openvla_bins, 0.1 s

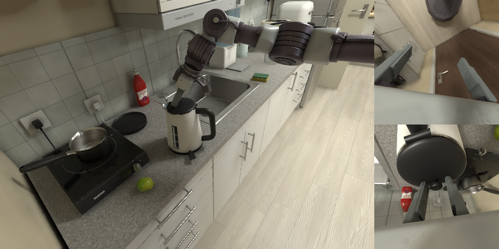R -46 -86 733, -40 64 65, -25 61 -75, 37. L 318 -23 137, 9 79 61, 7 60 -80, 104. Camera 1495, -9 -79 -61

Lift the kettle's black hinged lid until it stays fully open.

128 128 128 128 128 128 48 128 128 128 128 128 128 255
